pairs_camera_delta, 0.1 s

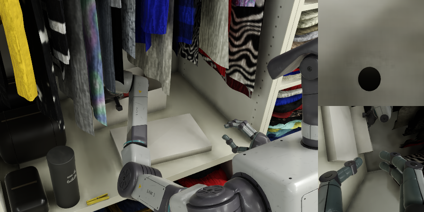R 236 88 1223, -79 -40 46, 15 -86 -49, 32, tips 0 -25 145, 12 24 146, -12 24 146. L -214 -30 1444, -34 24 91, -87 28 -40, 48, tips 0 32 145, 12 -33 146, -12 -33 146. Camera 910, 4 -80 -60

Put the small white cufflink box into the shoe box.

R: position x=+0 y=+0 z=+0 grip=-1 thumb thumb_x=+0 thumb_y=+1 thumb_z=+0 index index_x=+0 index_y=+0 index_z=+1 middle middle_x=+0 middle_y=-1 middle_z=+0 | L: position x=+0 y=+0 z=+0 grip=+5 thumb thumb_x=+0 thumb_y=+4 thumb_z=+0 index index_x=+0 index_y=-4 index_z=+0 middle middle_x=+0 middle_y=-4 middle_z=+0
